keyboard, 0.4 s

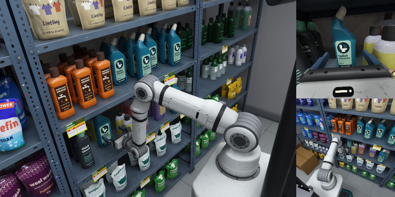R -256 800 1053, -72 1 70, 70 0 72, 110. Base. Camera 921, -3 49 87, 100 6 0

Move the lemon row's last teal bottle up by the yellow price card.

> a34 w29
